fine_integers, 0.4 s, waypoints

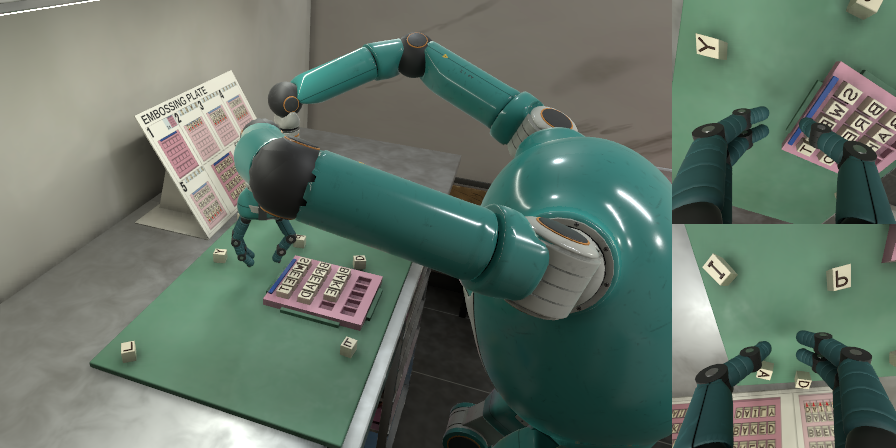R 582 -149 74, 0 0 -100, 2 100 0, 27, tips 0 -23 146, 12 21 146, -12 21 147. L 531 69 73, 1 0 -100, -90 -43 -1, 33, tips 0 26 145, 12 -24 146, -12 -24 147. Base. Camera 160 813 635, 25 -82 -51, -94 -33 6
58238,-14915,7427,-318,-31365,-72,2678,0,-2270,14567,1152,2133,14643,-1151,2103,14711,53096,6918,7277,-26519,16714,-26,3297,0,2569,14528,1151,-2426,14624,-1152,-2450,14675,0,0,0

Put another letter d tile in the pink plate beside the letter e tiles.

61583,-18572,7330,-5642,-30970,5,2693,0,-2221,14564,1152,2157,14639,-1151,2077,14703,42530,-1183,6444,-26533,16722,-142,3324,0,2581,14525,1151,-2436,14618,-1152,-2499,14597,5,0,0
